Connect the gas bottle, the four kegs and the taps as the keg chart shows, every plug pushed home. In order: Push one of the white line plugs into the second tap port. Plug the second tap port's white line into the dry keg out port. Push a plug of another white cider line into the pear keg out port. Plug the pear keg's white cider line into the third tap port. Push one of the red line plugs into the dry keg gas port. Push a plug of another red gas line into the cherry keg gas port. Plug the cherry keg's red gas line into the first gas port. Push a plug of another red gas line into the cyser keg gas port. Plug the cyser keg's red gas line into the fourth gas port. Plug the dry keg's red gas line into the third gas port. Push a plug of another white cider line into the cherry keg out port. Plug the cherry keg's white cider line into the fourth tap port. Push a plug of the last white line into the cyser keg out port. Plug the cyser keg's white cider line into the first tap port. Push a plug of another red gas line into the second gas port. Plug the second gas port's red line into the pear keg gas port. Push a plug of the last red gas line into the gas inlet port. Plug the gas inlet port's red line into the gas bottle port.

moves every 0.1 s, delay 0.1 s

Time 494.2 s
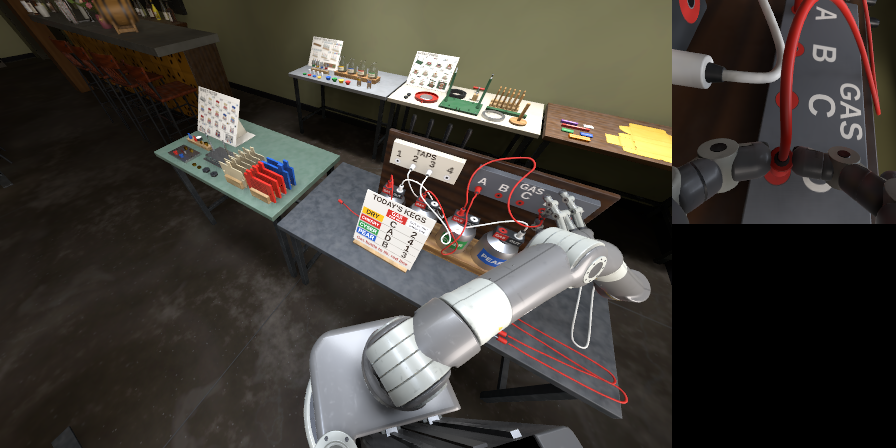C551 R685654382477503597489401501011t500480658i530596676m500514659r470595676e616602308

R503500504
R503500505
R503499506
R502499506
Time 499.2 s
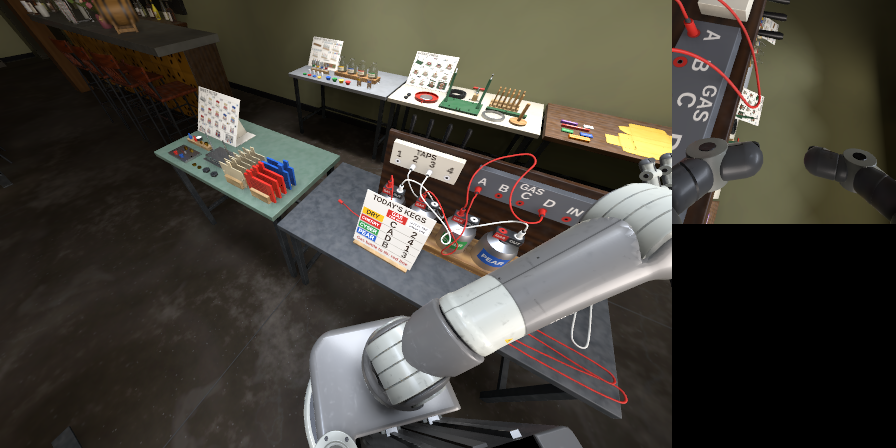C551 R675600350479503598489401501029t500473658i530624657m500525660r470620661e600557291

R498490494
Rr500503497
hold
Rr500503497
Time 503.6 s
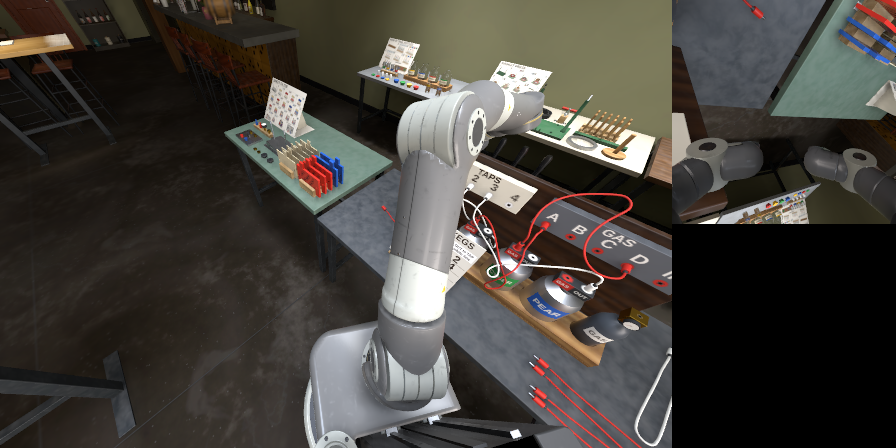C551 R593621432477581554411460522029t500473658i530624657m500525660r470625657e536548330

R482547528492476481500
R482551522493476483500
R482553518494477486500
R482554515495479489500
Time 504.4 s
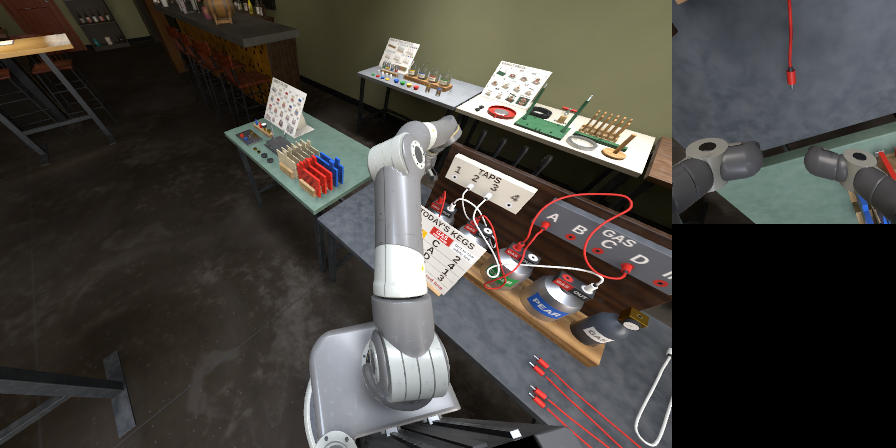C551 R578669447484595527407495463029t500473658i530624657m500525660r470625657e531577353

R486557509502490497500
R488557509502492497500
R488557509502494498500
R489555510
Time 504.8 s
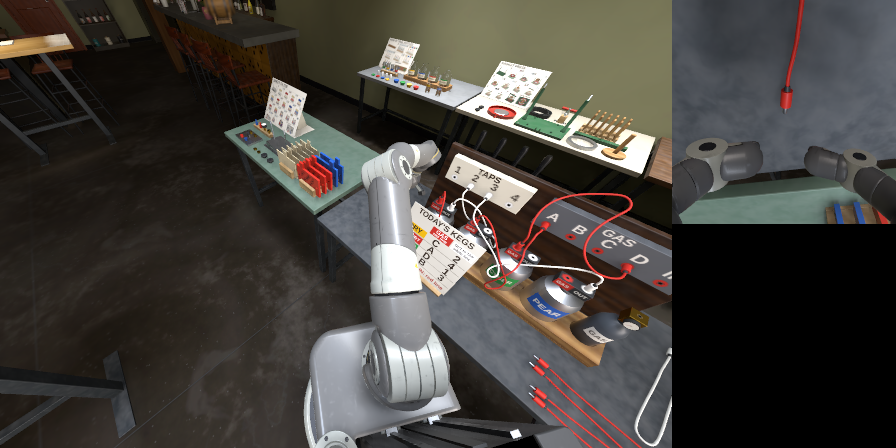C551 R573691451485595526412499452029t500473658i530624657m500525660r470625657e530587357

R492551510
R494540508
R496529506
R498515503501500500500
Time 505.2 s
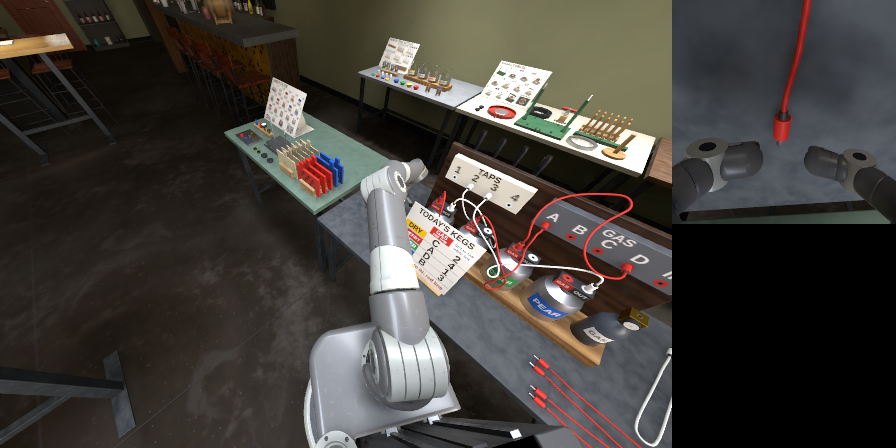C551 R570712454485595527413500451029t500473658i530624657m500525660r470625657e531603361

R500505501
hold
hold
hold
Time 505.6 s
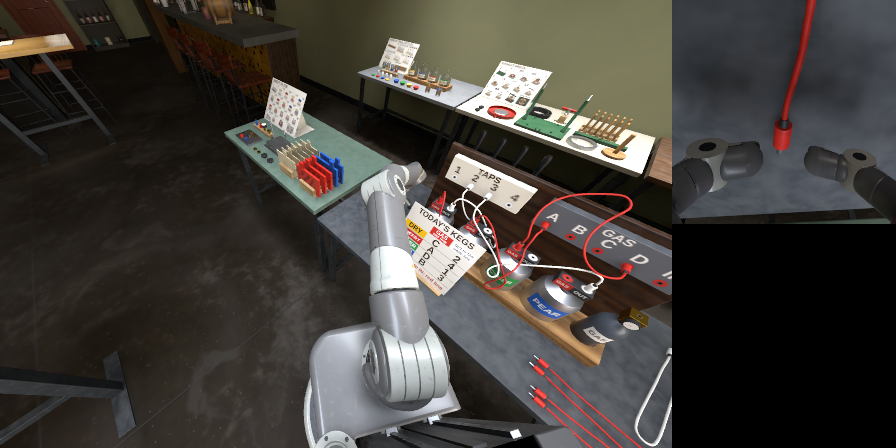C551 R570714455485595527413500451029t500473658i530624657m500525660r470625657e531606362

hold
R498505503499501499500
R496512506497503498500
R496515506496503498500
R496514506496503498500
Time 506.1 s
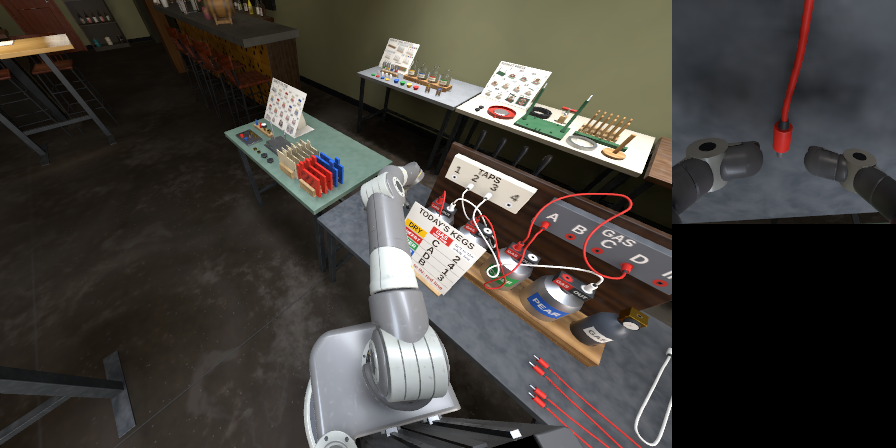C551 R568718457487596525412500453029t500473658i530624657m500525660r470625657e532611362

R497514506
R496514506499501499500
R497513504
R498511503
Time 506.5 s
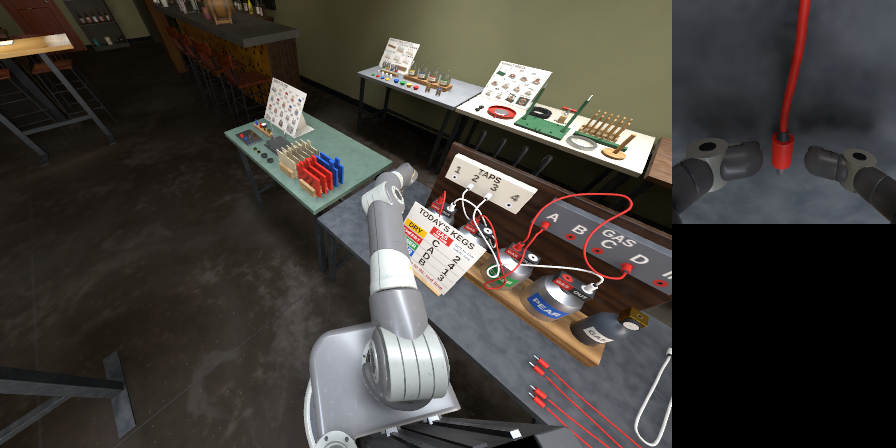C551 R567723459489597522411500455029t500473658i530624657m500525660r470625657e533618363

R500509502
R501507501
hold
hold
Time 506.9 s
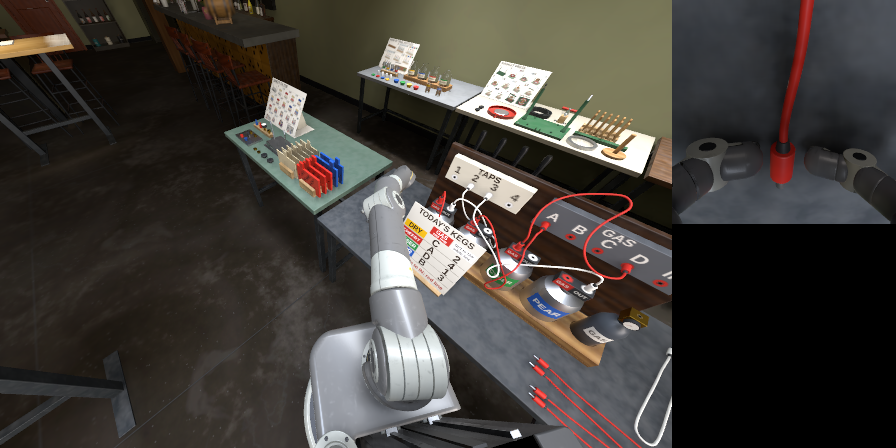C551 R567727460489597521411500455029t500473658i530626656m500525660r470625657e535622363

hold
Rt500505500m500495500
R499503500
hold
Rt500503500m500495500
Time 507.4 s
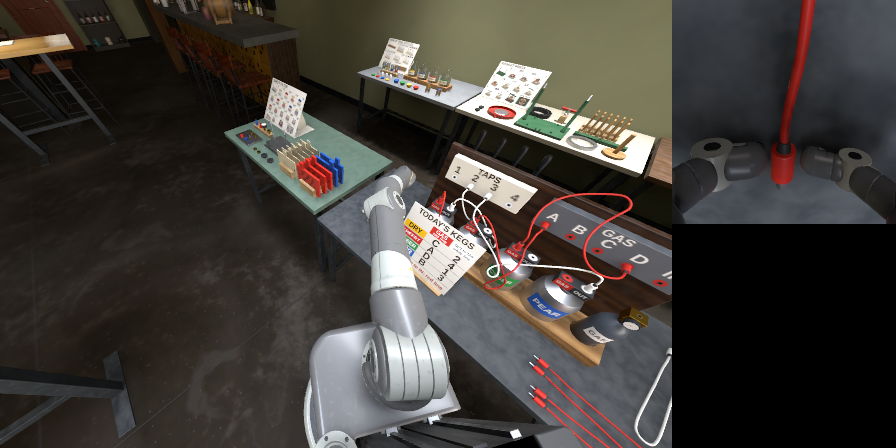C551 R567727460489597521411500455020t500477658i530626655m500520660r470625657e535622363

Rt500502500
Rt500502500m500496500
Rt500503500m500495500
Rt500501500i500498502m500497499
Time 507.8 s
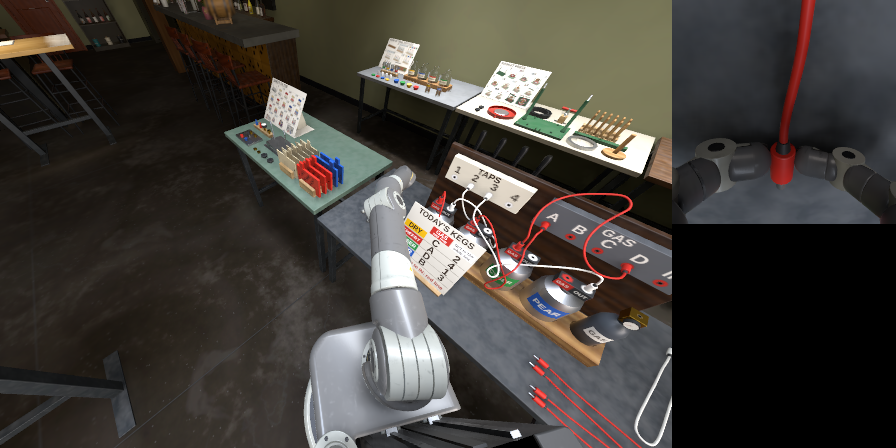C551 R567727460489597521411499455015t500479657i530626655m500517660r470625657e535622363

Rt500506497i500494505m500489494r500497503
Rt500511494i500493506m500481489r500493506
Rt500513493m500479487r500491508
Rt500514493i500493506m500479488r500492507
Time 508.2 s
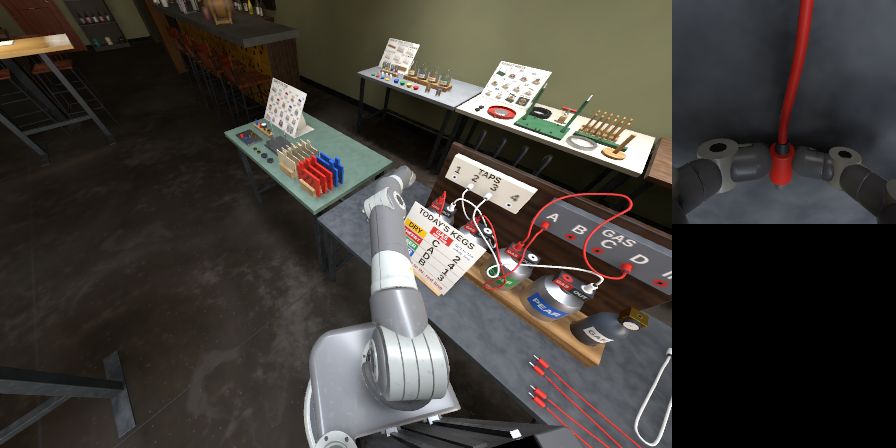C551 R567727460488597521411499455011t500480657i530625656m500514659r470621661e535622363

R500503500i500493506m500479488r500492506
Rr500492506
Ri500493506r500494504
Rr500495504
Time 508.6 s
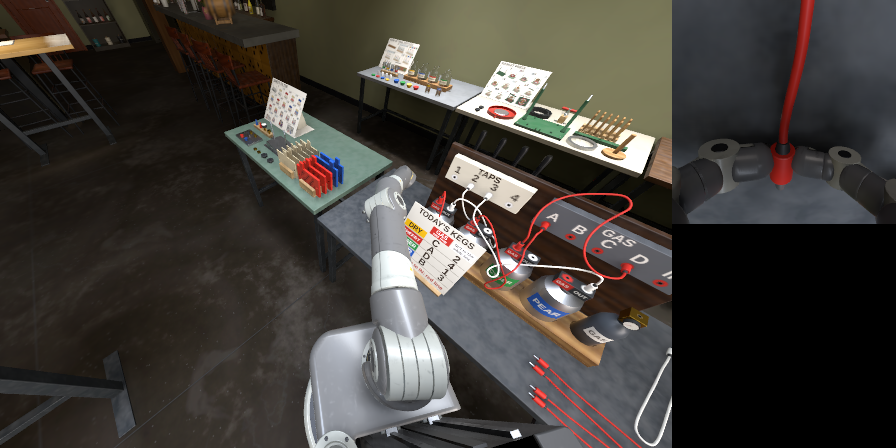C551 R567727460488597521411499455011t500481657i530625657m500515659r470611668e536622363

hold
Ri500493506r500497502
R501501500
R501498500
R500493500
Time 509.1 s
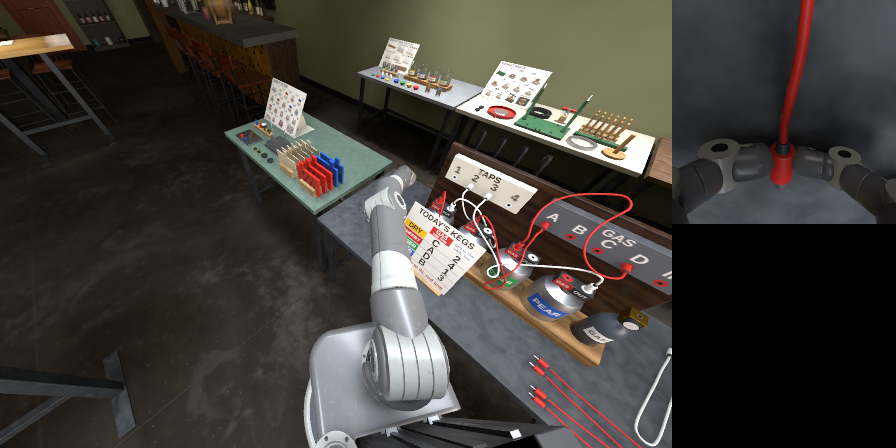C551 R567727460488597521411499455011t500481657i530624658m500515659r470607671e536622363

R500486501i500492506
R500480501t500512494i500492506m500480489
R500477500t500509496i500492506m500485493r500498501
R500477500t500505497i500492505m500490495
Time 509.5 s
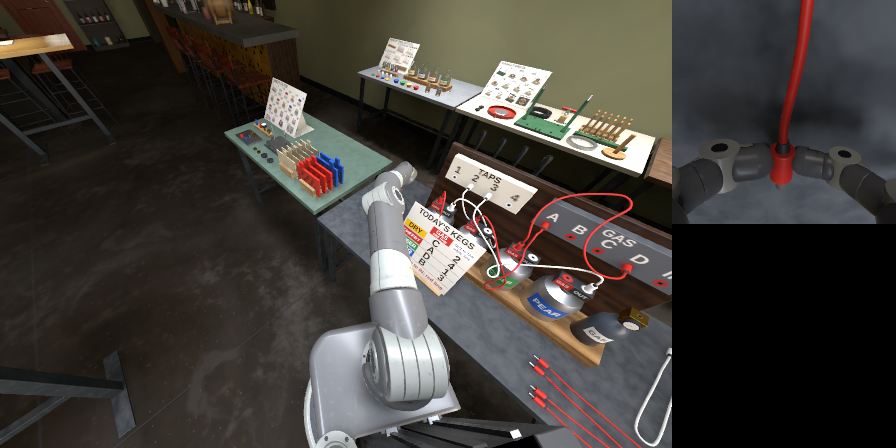C551 R567719460489597522411500455011t500481657i530614666m500515660r470605672e533615363

R500480500i500492505
R500486500i500492505r500498501
Rt500506497i500492505
Ri500492505
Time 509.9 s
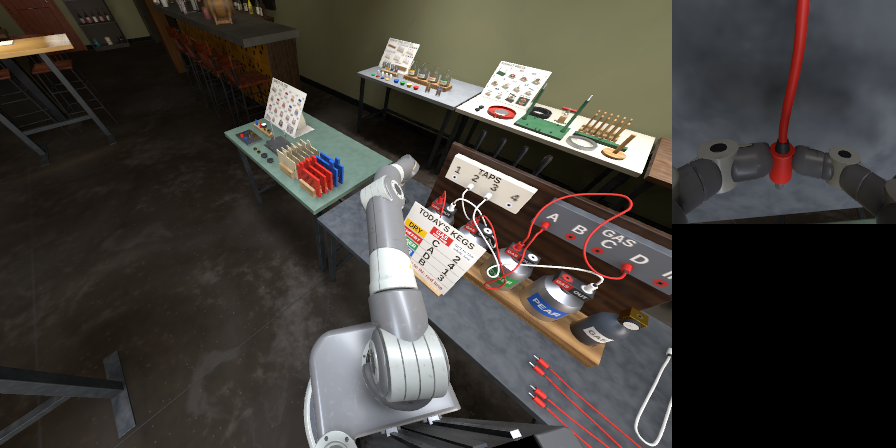C551 R567713460489597522411500455012t500480657i530605671m500515660r470603673e532611362

Ri500492504r500498501
hold
hold
Ri500497501r500499500
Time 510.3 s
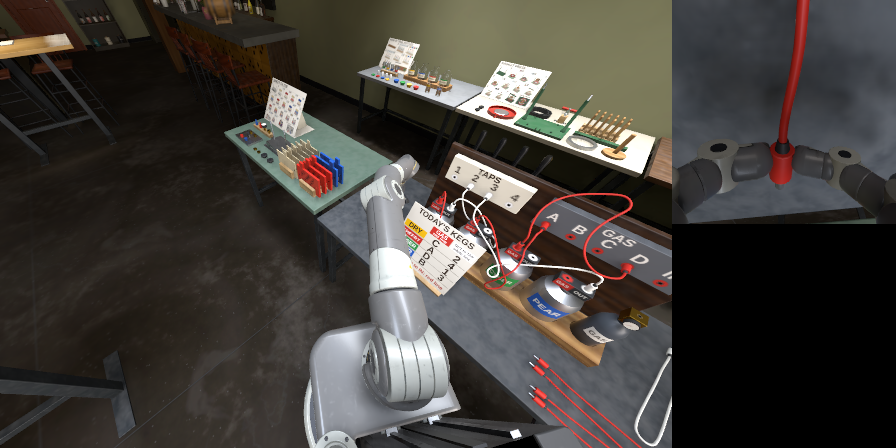C551 R567713460489597522411500455012t500480657i530596675m500515660r470601674e532611362

hold
Rr500498501
R500498499r500497501
R502489498
R505477496
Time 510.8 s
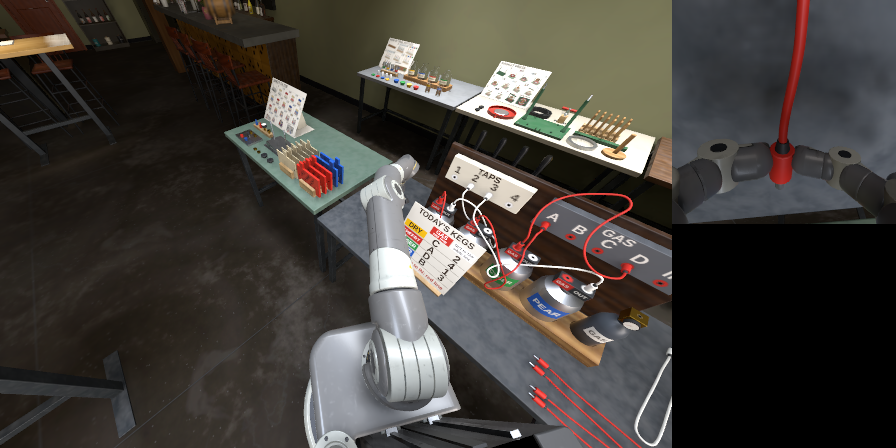C551 R567712459489597522411500455012t500480657i530594676m500515660r470598675e531610362

R510464491r500497501
R515454487
R518451484t500507497m500488494
R520452483t500508496m500486492
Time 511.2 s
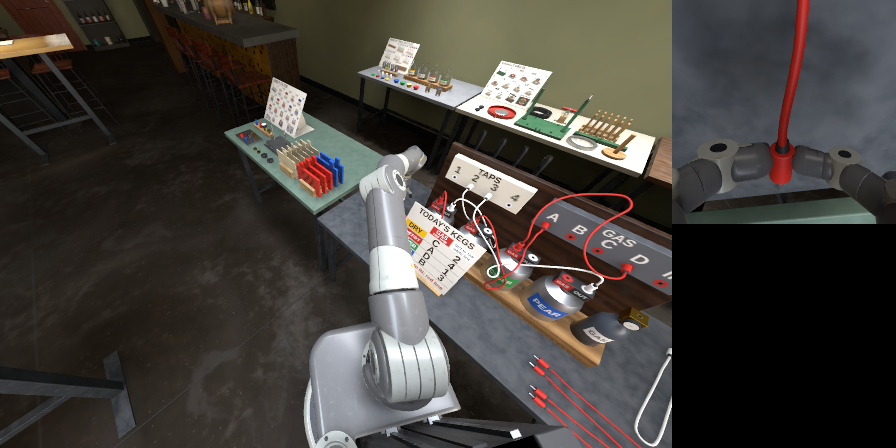C551 R572695455489597522411501455012t500480657i530594676m500515660r470595676e530595360

R521452482t500510495m500484490
R521452480t500511494m500482489
R521452478499500498500t500513494m500480488
R521454477500502496500t500514493m500478487
